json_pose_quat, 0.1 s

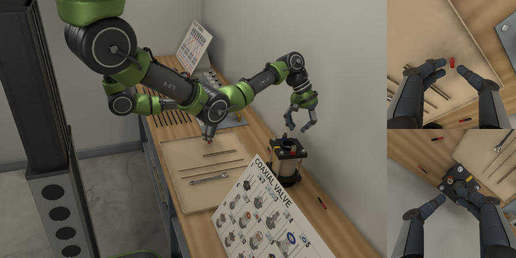R 728 -73 1136, 0 0 -100, -66 75 0, 21, tips 0 -20 145, 12 18 146, -12 19 147. L 519 271 901, 0 0 -100, 71 70 0, 20, tips 0 19 146, 12 -18 146, -12 -18 146. Base. Camera 79 -917 1780, 24 80 -55, 96 -28 1
{"right": {"position": [0.728, -0.073, 1.136], "rotation": [0.000, 0.355, -0.935, -0.001], "gripper": 0.021, "thumb": [0.000, -0.020, 0.145], "index": [0.012, 0.018, 0.146], "middle": [-0.012, 0.019, 0.147]}, "left": {"position": [0.519, 0.271, 0.901], "rotation": [0.001, -0.387, -0.922, 0.001], "gripper": 0.020, "thumb": [0.000, 0.019, 0.146], "index": [0.012, -0.018, 0.146], "middle": [-0.012, -0.018, 0.146]}, "base": [0.000, 0.000, 0.000]}

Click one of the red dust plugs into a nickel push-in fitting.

{"left": {"position": [0.519, 0.272, 0.899], "rotation": [0.000, -0.387, -0.922, 0.000], "index": [0.012, -0.018, 0.147], "middle": [-0.012, -0.018, 0.147]}}
